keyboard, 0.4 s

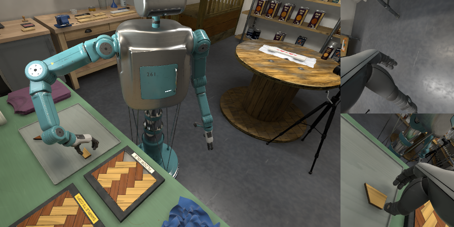R -378 819 610, 0 100 -1, 77 0 64, 48, tips 15 15 124, 24 78 125, 7 78 126. L 359 1105 945, 13 91 39, -29 -34 89, 96, tips 15 12 123, 21 -106 124, 4 -106 125. Base. Camera 1680, 4 66 75, 100 -7 0

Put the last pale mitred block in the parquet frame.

R> a15 f12 w7 q5
